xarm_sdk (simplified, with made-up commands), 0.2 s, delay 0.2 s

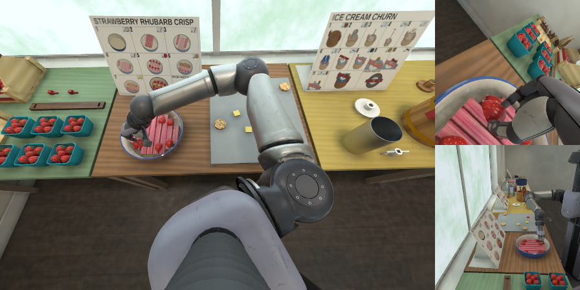R 443 137 79, 0 0 -100, 42 91 0, 13, tips 14 21 104, 12 57 106, 6 37 56, -8 35 50. Base. Head -26 67. Camera 104 -27 580, 35 -17 -92, -44 -90 0
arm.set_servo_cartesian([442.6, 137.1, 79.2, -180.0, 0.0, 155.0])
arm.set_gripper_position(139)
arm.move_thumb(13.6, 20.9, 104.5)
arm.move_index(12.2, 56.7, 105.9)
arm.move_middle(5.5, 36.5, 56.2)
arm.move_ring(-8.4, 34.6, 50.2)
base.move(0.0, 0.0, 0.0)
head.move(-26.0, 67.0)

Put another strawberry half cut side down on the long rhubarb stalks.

arm.set_servo_cartesian([443.0, 137.1, 61.9, -180.3, -0.2, 155.0])
arm.set_gripper_position(4)
arm.move_thumb(13.4, 27.0, 103.3)
arm.move_index(13.1, 49.8, 104.6)
arm.move_middle(5.5, 36.5, 56.3)
arm.move_ring(-8.4, 35.1, 49.6)
base.move(-0.1, -0.1, 0.0)
head.move(-26.0, 66.8)
